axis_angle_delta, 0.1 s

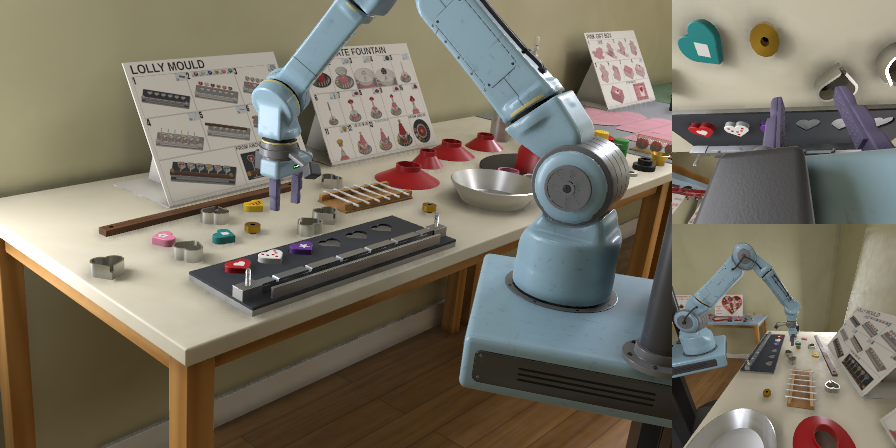R 564 -133 848, -1 0 -100, -34 -94 0, 50. Base. Camera 145 1149 1303, 22 -91 -34, -96 -26 7

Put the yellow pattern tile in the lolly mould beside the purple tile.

position: 3.4 -3.6 0.0; rotation: 0.01 -0.03 -1.00 17.6
base: 0.0 0.0 0.0
